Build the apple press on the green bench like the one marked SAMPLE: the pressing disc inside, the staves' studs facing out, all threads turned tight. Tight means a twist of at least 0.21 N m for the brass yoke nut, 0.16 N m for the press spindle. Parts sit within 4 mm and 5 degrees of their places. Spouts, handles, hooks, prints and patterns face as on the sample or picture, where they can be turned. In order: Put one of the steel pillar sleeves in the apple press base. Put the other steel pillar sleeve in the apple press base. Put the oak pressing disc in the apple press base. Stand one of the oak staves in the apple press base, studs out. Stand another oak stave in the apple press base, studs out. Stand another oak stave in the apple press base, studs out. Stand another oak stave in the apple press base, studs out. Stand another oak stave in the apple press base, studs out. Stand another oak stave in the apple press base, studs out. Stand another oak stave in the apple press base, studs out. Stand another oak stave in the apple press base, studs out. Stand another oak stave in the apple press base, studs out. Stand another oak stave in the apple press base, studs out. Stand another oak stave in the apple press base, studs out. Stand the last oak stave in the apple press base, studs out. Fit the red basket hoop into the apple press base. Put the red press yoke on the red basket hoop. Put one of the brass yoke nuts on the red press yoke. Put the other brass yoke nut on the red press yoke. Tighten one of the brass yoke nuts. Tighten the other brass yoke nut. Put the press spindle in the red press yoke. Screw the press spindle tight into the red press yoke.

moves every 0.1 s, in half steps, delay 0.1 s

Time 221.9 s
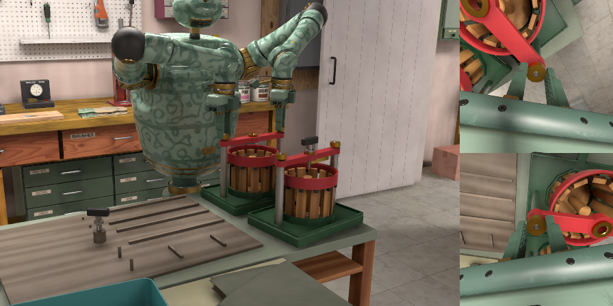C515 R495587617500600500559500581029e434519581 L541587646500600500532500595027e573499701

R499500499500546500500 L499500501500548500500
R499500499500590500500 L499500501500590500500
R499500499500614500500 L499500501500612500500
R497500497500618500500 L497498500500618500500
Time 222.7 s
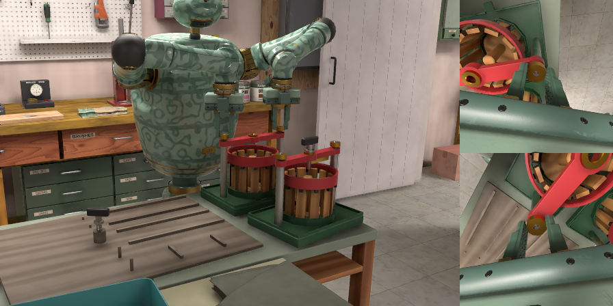C515 R496587617500600500591500459029e434524579 L541587646501600500599499487027e582514702

R496500498500620500500 L496498498500618503500
R496500498499620501500 L496498498500618503500
R496500498499622501500 L494498500499618501500
R496500498500620500500 L494498500499616501500
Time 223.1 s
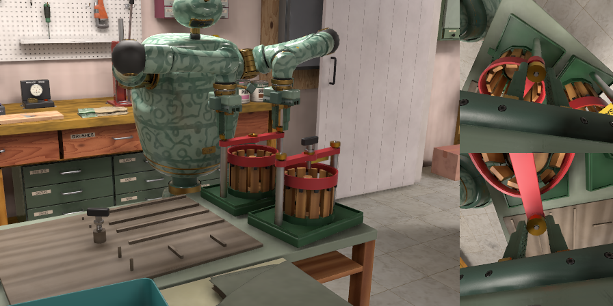C515 R496587617500600500539500408029e434528579 L541587646501600500564499423027e585524702

R496500498500620500500 L494498500500618500500
R494500500500618500500 L494498500500618500500
R494500500500618500500 L494498500500616503500
R494500500500618500500 L493498501501616501500
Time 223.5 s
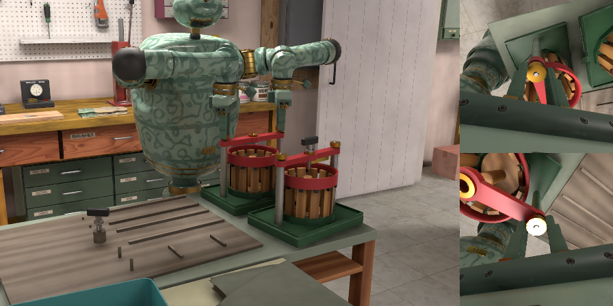C515 R496587617500600500448500415029e434533578 L541588646501600500475500403027e587532701

R494500500500620500500 L493498501501618501500
R494500500500620500500 L493498501501618501500
R496500501500620500500 L494498503501616501500
R496500501500620500500 L494498503501618501500
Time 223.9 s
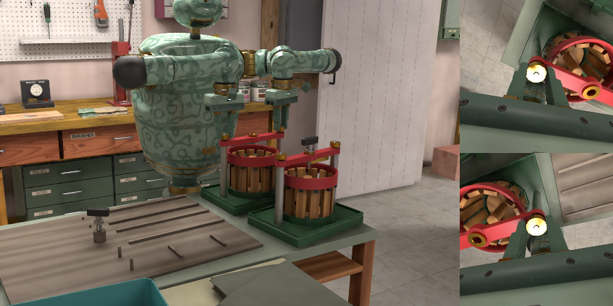C515 R496588616500600500404500472029e435538577 L541588645501600500416501445027e587540700

R496500501500620500500 L494498503501618501500
R496500501500618500500 L494498503501618501500e496550493
R496500501500620500500 L496498501501620501500
R497500500500618500500 L496498501500618503500
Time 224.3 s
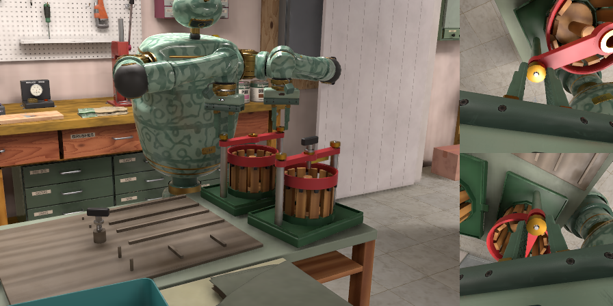C515 R495588616500600500422500562029e435543577 L541588645501600500407501536027e587550699

R499500501500620500500 L496498501500618503500e496532498
R499500501499610499500 L497498503501610501500
R499500501499570499500 L497498503500570500500
R499500501500528500500 L499498501500528500500
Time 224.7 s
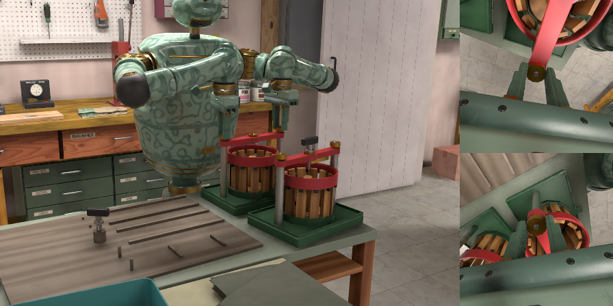C515 R495588617500600500480500598029e436549578 L541588646501600500451501587027e585555698

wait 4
L497498500
L497496500
hold
hold
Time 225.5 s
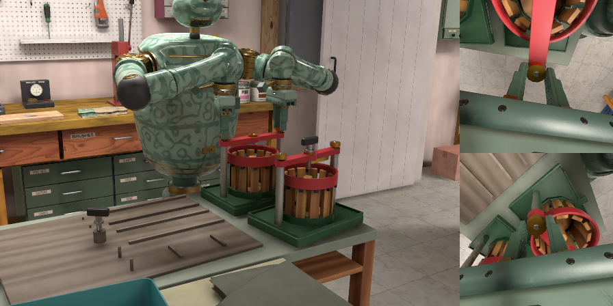C515 R495588617500600500485500599029e436549578 L541588646501600500456501590027e585556698

R499500501500500500514 L497496500500500500516
hold
hold
R500500500
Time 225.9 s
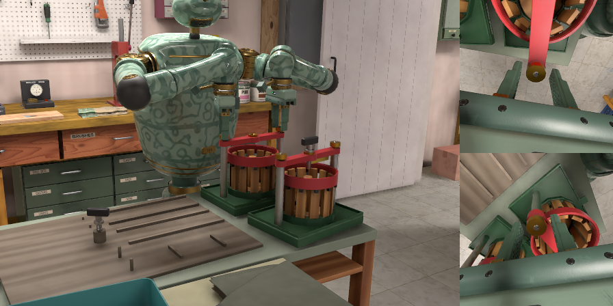C515 R495588617500600500485500599043e436549578 L540587645501600500456501590043e585555698

R500500500500474500500 L500500503500474500500
R500498500500430500500 L499500501500430500500
R499498501500398500500 L499498501500396500500
R499498501500384500500 L500498500500384500500
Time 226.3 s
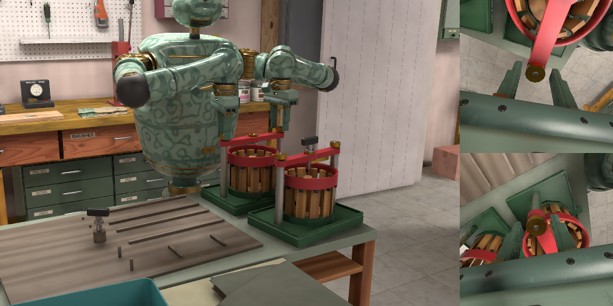C515 R495588617500600500446500584043e436546577 L540587646501600500422501563043e586550699

R499500501500382500500 L501498501500384500500
R500498500500382500500 L501498501500382500500
R500498500500384500500 L499498501500384500500e504464507
R500498500500382500500 L499498501500382500500
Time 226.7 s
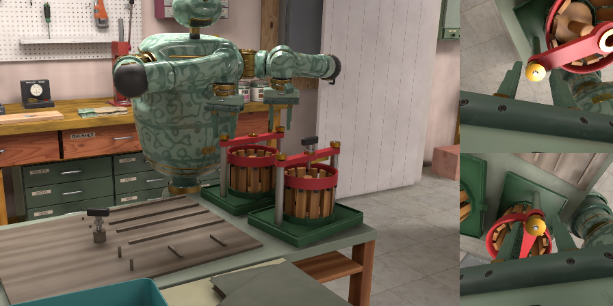C515 R495588617500600500401500515043e435539577 L541587646500600500401500484043e587541700

R499500501500384500500 L499500501500384500500
R499498501500384500500 L500498500500384500500
R499498501500384500500 L500498500500384500500
R500498500500384500500 L499498501500384500500
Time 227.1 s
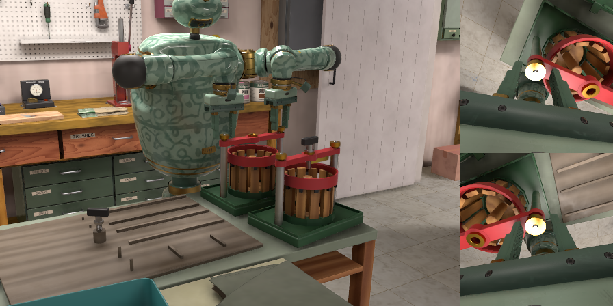C515 R495588617500600500423500436043e434534578 L541587645500600500447500415043e587532701

R500498500500382500500 L499500501500384500500
R499498501500382500500 L499500501500382500500
R499500501500384500500 L500498500501384499500
R500500500500384500500 L500498500501384499500
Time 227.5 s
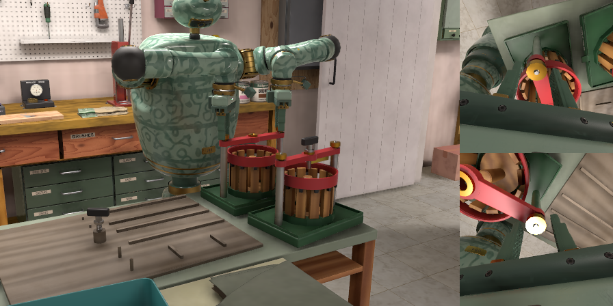C515 R495588617500600500497500400043e434529578 L541587646500600500528500404043e585524702

R500498500500382500500 L500498500500382500500
R499498501500382500500 L500498503500382500500
R499498501500382500500 L500498503500382500500
R499498501500382500500 L499498501501382499500
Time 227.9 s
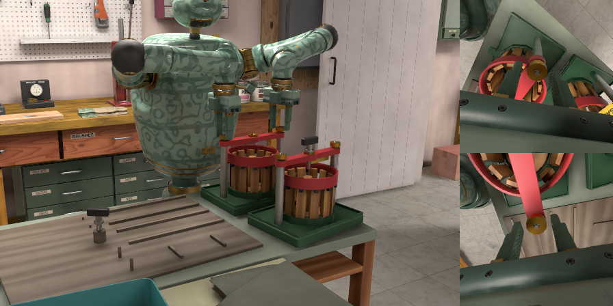C515 R495588617500600500580500439043e434525579 L541587646500600500594500467043e582515702

R500500500500382500500 L497500500500384500500
R500500500500382500500 L500500500500382500500
R499498501499382501500 L501498501500382500500
R499498501499382501500 L500498500500384500500
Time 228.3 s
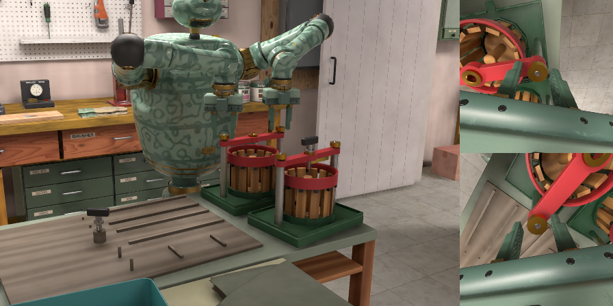C515 R495588617500600500600500509043e434522580 L541587646500600500592500539043e578506702

R499500501501382501500 L499498501500382500500
R500498500501384501500 L499498501500384500500e479472498
R500498500500408500500 L500498500500410500500
R501498501500452500500 L501500501500452500500
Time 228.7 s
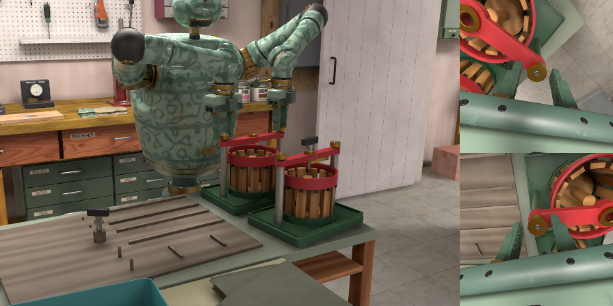C515 R495588617500600500564500577043e434519581 L541587645500600500537500593043e573499701

R499500501500488500500
hold
hold
hold
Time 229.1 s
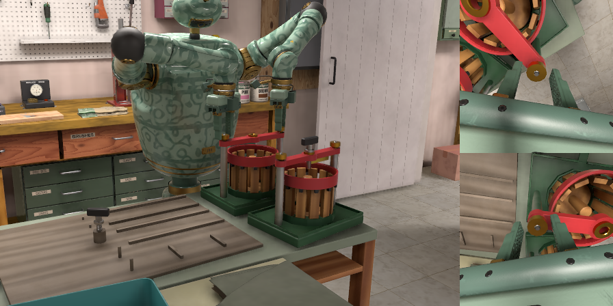C515 R495588617500600500559500580043e434519581 L541587646500600499532500595043e572498701

R500498500500500500460 L499500501500500500460
R500498500500500500460 L499500501500500500460
R500500500500500500470 L499498501500500500462
hold
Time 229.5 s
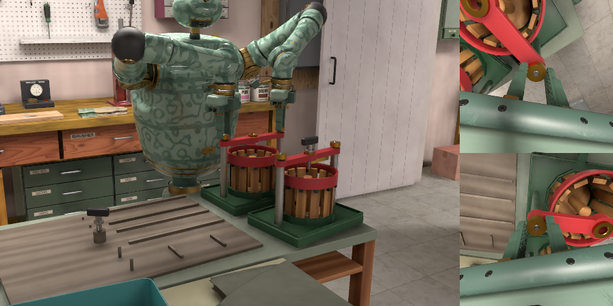C515 R495588617500600500559500581029e434519581 L541587646500600499532501595027e572498701

R499500499500508500500 L499498501500508500500
R499500499499548499500 L499498501500548500500
R499500499499590499500 L497498500500590500500
R499500499500612500500 L497498500500612500500
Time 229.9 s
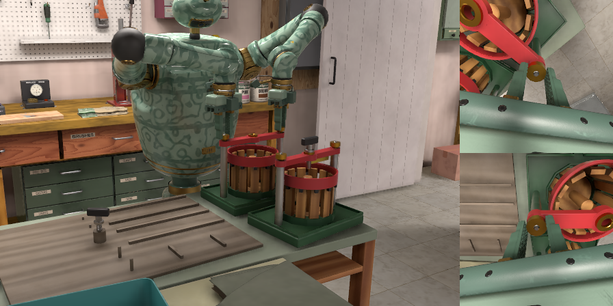C515 R495588617500600500587500550029e434520581 L541587646500600500568500573027e575502702

R497500497500618500500 L497498500500618500500
R497500497500620500500 L497498500500618500500
R497500497500620500500 L497498500500616500500
R497500497500620500500 L497498500500616500500
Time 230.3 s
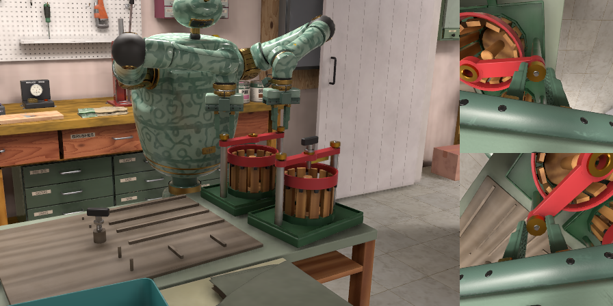C515 R496588617500600501598500478029e434523580 L541587646501600500600499508027e581512702

R497500497499618501500 L496498498500616500500
R494500497499620501500 L496498498501618501500
R494500497499622501500 L494498500501620501500
R494500497500620500500 L494498500500618503500
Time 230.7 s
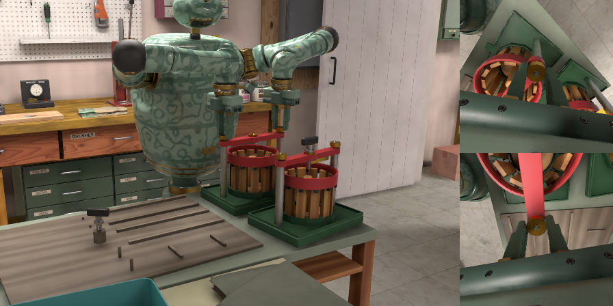C515 R496588617500600500539500408029e434527579 L541588646501600500564499423027e585521702

R494500500500618500500 L494498500500616503500
R494500500500620500500 L494498500499616501500
R494500500499620501500 L494498500499618501500
R494500500499620501500 L493498501501618501500
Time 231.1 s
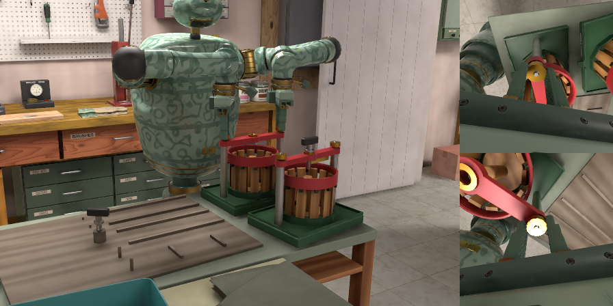C515 R496588617500600500456500410029e434531578 L541588646501600500485500401027e587530702

R494500500500620500500 L493498501501618501500
R493500501500618500500 L493498501500616503500
R494500503500620500500 L493498501500618503500
R494500503500620500500 L493498501501618501500
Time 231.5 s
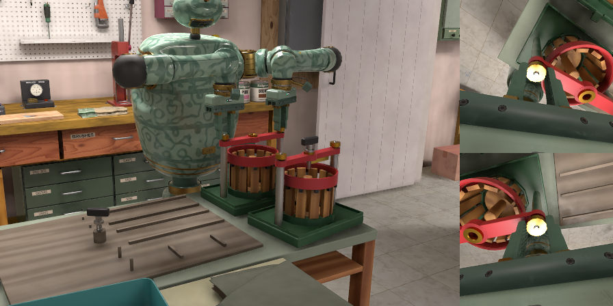C515 R496588616500600500407500463029e435536577 L541588645501600500423500437027e587538701

R496500501500618500500 L493498501500618500500e499550493
R497500503500618500500 L494498503499618501500
R497500503500618500500 L494498503500616503500
R497500503501618499500 L494498503501618501500
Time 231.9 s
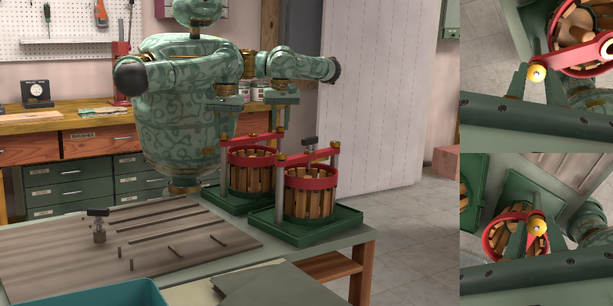C515 R495588616500600500416500555029e435542577 L541588645501600500404501526027e587548699

R497500503501618499500 L496498501501618501500
R499500501500616500500 L496498501501616501500
R499500501500610500500 L496498501501610501500e494528494
R499500501500572500500 L496498501500572503500
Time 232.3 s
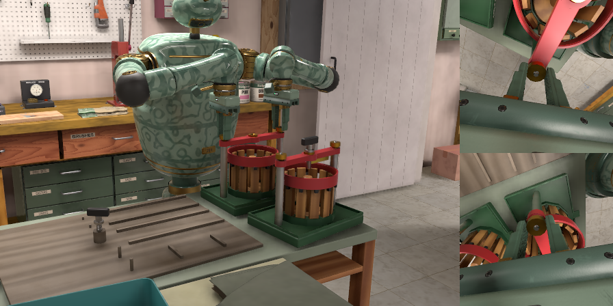C515 R495588617500600500473500596029e436548577 L541588646501600500445501583027e586555698

R499500501499528499500 L496498501500530503500
hold
R500500500500500500500 L496498501500500500500
hold
hold
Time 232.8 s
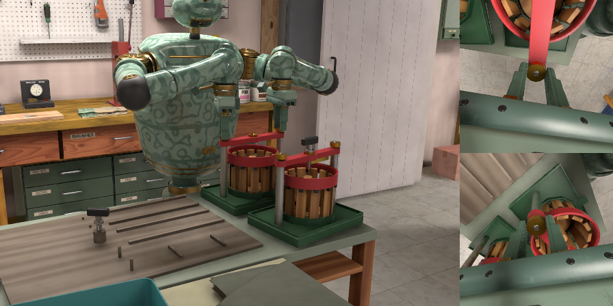C515 R495588617500600500485500599029e436549578 L541588646500600499456501590027e585556698

R500500500499500499514 L496498501500498500516
hold
R499500501500500500500
hold
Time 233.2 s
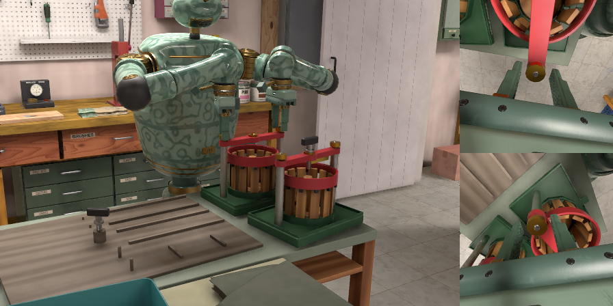C515 R495588617500600500485500599043e436549578 L540588646500600499456501590043e585556698

R500498500500492500500 L500498500500492500500
R500498500500452500500 L500498500500452500500
R499498501500406500500 L500500500500406500500
R499500501500382500500 L500500503500382500500
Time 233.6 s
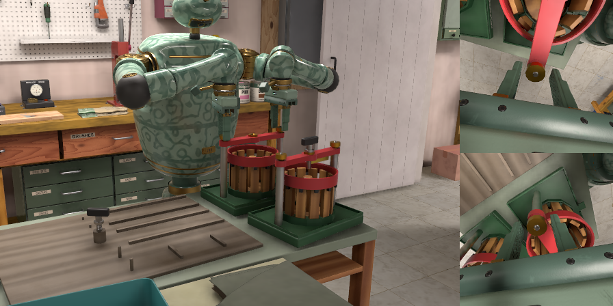C515 R495588617500600500444500583043e436546577 L540588645501600500422501562043e586552698

R499500501500378500500 L500498503500378500500
R499498501500380500500 L500498500500380500500
R499498501500380500500 L500498500500380500500e503462506
R500498500500380500500 L499500501500380500500
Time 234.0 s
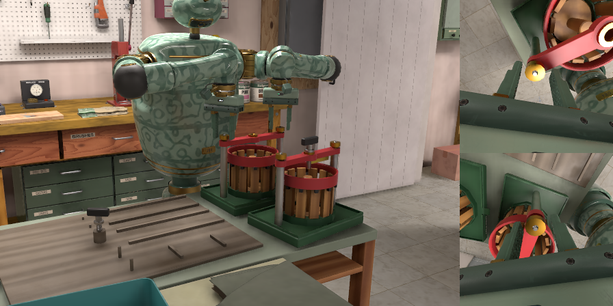C515 R495588617500600500402500521043e435540577 L541588646501600500400501490043e587542700

R500498500500380500500 L499500501500380500500
R499498501500378500500 L500498500500378500500
R499498501500380500500 L500498500500380500500
R499498501500380500500 L500498503500380500500
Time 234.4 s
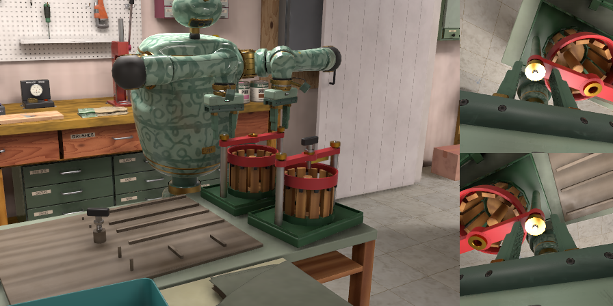C515 R495588617500600500421500439043e434534578 L541588645500600500444500417043e587533701

R500500500500380500500 L500498503500380500500
R499500501500380500500 L500498500500380500500
R499498501500380500500 L500500500500380500500
R500498500500380500500 L499500501500380500500
